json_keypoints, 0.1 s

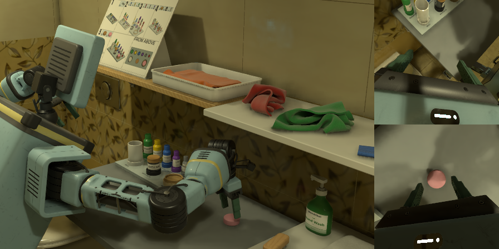R 544 -459 50, 17 -5 -98, -25 -97 0, 70. L 354 256 206, 35 -51 -79, -82 -58 0, 110. Base. Camera -514 -1551 832, 60 74 -31, 78 -63 0
{"right": {"points": [523.7, -452.8, 167.5, 555.8, -415.5, 49.3, 533.1, -502.3, 49.7]}, "left": {"points": [311.8, 317.1, 300.2, 301.3, 218.8, 206.1, 407.4, 293.9, 205.6]}, "base": [0.0, 0.0, 0.000]}

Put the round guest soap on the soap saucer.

{"right": {"points": [526.6, -453.9, 152.5, 558.7, -416.5, 34.3, 536.1, -503.4, 34.7]}, "left": {"points": [311.8, 317.2, 300.3, 301.2, 218.9, 206.2, 407.4, 293.9, 205.6]}, "base": [-0.1, 0.0, 0.000]}
